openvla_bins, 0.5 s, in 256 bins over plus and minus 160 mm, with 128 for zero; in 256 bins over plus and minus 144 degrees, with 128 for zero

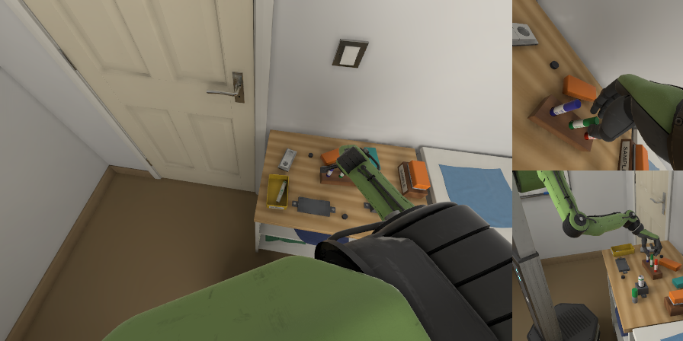R 338 -14 827, 35 51 79, 14 -86 49, 19, tips 15 30 124, 24 63 125, 7 64 125, -10 40 66. Camera 814, 0 -50 -87

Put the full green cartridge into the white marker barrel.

129 130 131 128 128 128 14 128 131 128 128 121 128 128 122 128 128 128 128
